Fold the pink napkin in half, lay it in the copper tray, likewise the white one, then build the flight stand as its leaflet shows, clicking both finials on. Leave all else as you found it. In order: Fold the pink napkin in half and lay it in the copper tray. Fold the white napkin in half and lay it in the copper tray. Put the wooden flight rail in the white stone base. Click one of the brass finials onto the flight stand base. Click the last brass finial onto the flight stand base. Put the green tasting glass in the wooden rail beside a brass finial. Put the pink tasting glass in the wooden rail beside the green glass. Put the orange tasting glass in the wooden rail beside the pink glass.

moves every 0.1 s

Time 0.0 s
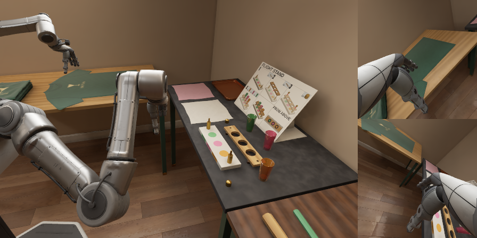C532 R478612424500600500503500600104t509490633i525612635m507613635r489613631e452617338 L350601545500600500498500400104t509510633i525388635m506387635r489387631e265550493

R499499499 L499499499
Li499500500m500502500
Li497500500m499521498r499511501
Li494500500m498547484r499545493
Li493500500m500559458r500564468
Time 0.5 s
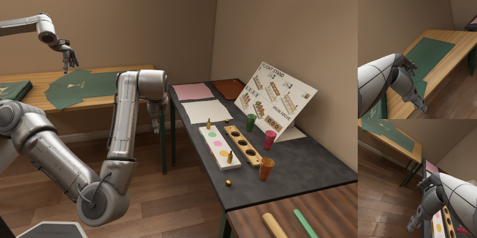C532 R478612424500600500503500600104t509490633i525612635m507613635r489613631e452617338 L350601545500600500498500400089t509510633i521388635m505422627r487416630e265550493

Lm501543454r501555443
Li497500500m502519466r502526449
hold
Lm500501493
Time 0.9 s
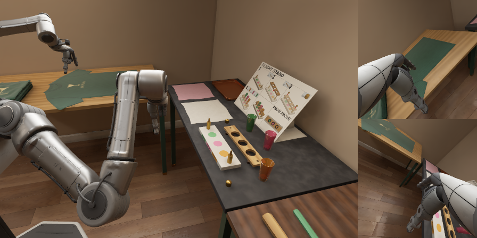C532 R478612424500600500503500600104t509490633i525612635m507613635r489613631e452617338 L350601545500600500498500400074t509510633i517388634m507453585r489457574e265550493

Lm500500495r500500497
Ri499500500m500498500
Ri497500500m499479498r500489501
Ri494500500m498453484r499455493
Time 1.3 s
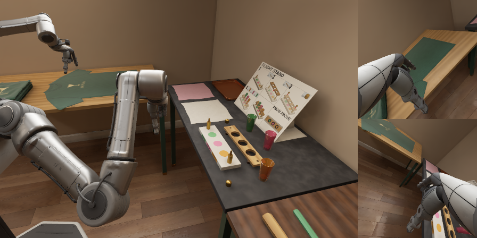C532 R478612424500600500503500600104t509490633i524612635m506607635r489611632e452617338 L350601545500600500498500400074t509510633i516388634m506453581r489457571e265550493

Ri493500499m500441458r499437468
Rm501457454r500445443
Rm502481466r501474449
Rr501494475
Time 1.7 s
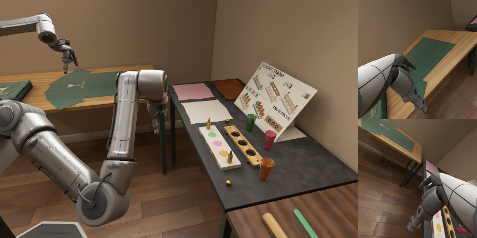C532 R478612424500600500503500600074t509490633i517612634m506547586r488543576e452617338 L350601545500600500498500400074t509510633i516388634m506453581r489457571e265550493

Rm500499493r501499493
Rm500500495r501500497
hold
Rr500501498
Lt500498501i500503501
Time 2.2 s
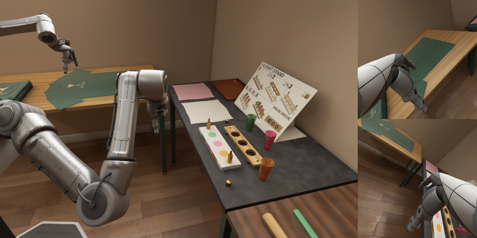C532 R478612424500600500503500600073t509490633i517612634m507547581r490543572e452617338 L350601545500600500498500400074t509510633i516388634m506453581r489457571e265550493

L493501498t500499500i500501500
L484503498500501500500t500498501i500502501
L469508498500502500500t500499500
L454512498500503500500t500501500i500502501
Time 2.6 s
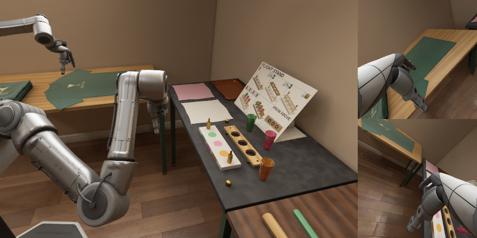C532 R478612424500600500503500600073t509490633i517612634m507547581r489543572e452617338 L344603545500600500496500400070t509508634i516390635m506453581r489457571e259550493

L443517498500504500500t500499500
L438519497500504500500
L437520496499504500500
L437520496499505500500t500490502i500508502m500500498r500499499
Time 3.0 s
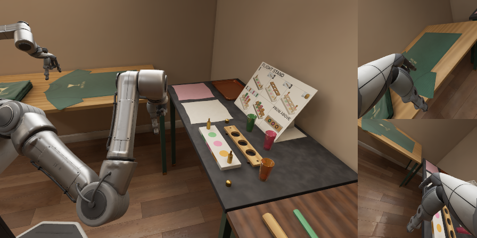C532 R478612424500600500503500600073t509490633i517612634m507547581r489543572e452617338 L320610544500600501491501400068t509507634i516392636m506453581r489457571e234554491

L437522496499505500500t500499500i500499500m500500499r500499500
L437523496499505500500t501497500i500501500r500500501
L438525495499505500500t500500499i500498499m500500501
L439526494500506500500i500500499
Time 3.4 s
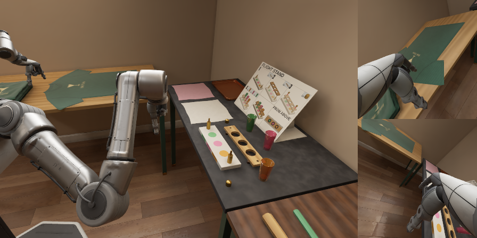C532 R478612424500600500503500600073t509490633i517612634m507547581r489543572e452617338 L294620542500600500483500401062t510503634i517397637m506453580r489457572e210561482

L440528492500506500500t501497500i500501499
L440529492499506500500t501496500i500502498
L444531491499506500500i500495499
L448532490500507500500t501497500i500489498
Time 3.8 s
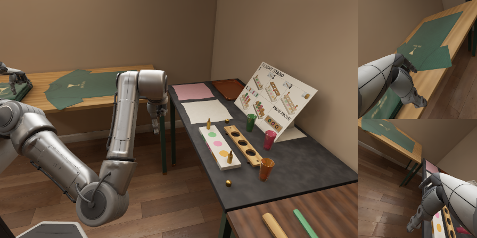C532 R478612424500600500503500600073t509490633i517612634m507547581r489543572e452617338 L273631540500600500476500403056t510499634i517401637m506453580r489457572e191568468

L458528491500506500500t501497500e474511473
L470521492500505499500t501496500e484506481
L484512495t500496500i500504501r500500499
L494505497500501500500t500481500i500521504m500500497r500500497
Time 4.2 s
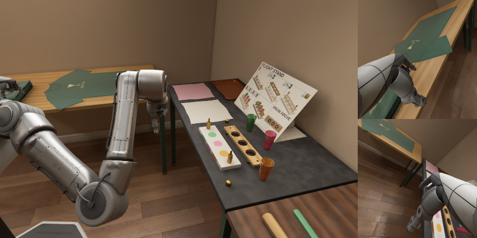C532 R478612424500600500503500600073t509490633i517612634m507547581r489543572e452617338 L257642536500600501467501405056t511494634i517392636m506453580r489457572e183571459

L499500499t500499500i499501500m500499500r500500499
Li500498498m500500501r500500501
Li500495497m500500502
Li500501498
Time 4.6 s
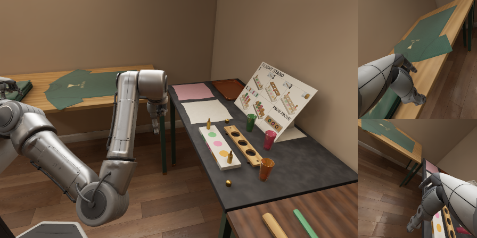C532 R478612424500600500503500600073t509490633i517612634m507547581r489543572e452617338 L257642536500600500467500405050t512492634i516399637m507453580r489457571e183571459

Li500503498
L499498498t500501500i500499499
Li500502500
Lt500489500i500511501m500500499r500500499
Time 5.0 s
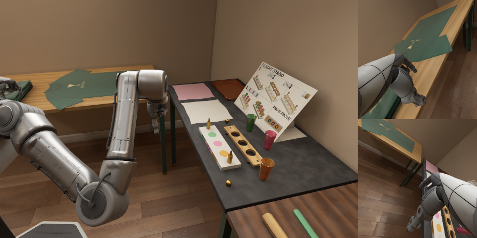C532 R478612424500600500503500600073t509490633i517612634m507547581r489543572e452617338 L257642536500600500467500405050t511493634i516401636m507453580r489457572e183571459

Lt501475498i501526499m500500496r500500497
Lt500502500i500500499m501500500r501500500
Lm500500501r500500501
Li499485500
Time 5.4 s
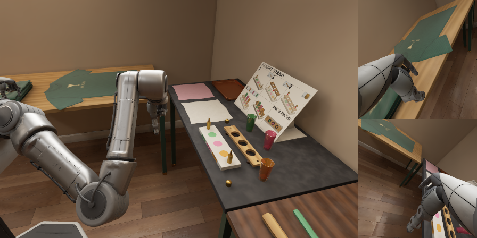C532 R478612424500600500503500600073t509490633i517612634m507547581r489543572e452617338 L257642536500600500467500405033t513483634i517414636m507453579r489457570e183571459

hold
R499501501500500501500
R498505504500501502500
R497510507500502504500e502509508
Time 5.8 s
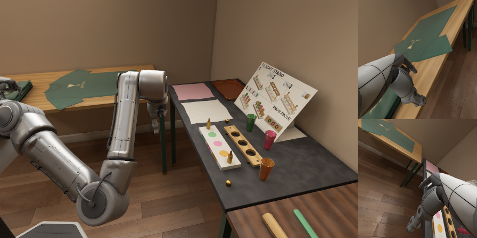C532 R478613425498600500503500600074t509490633i517612634m507547581r489543572e452617339 L257642536500600500467500405050t511494634i516404636m507453580r489457571e183571459

R496514511500502506500e502514510
R495518515500502507500e503516514
R492522519500503509500e502518515
R489526524499503511500e503522520
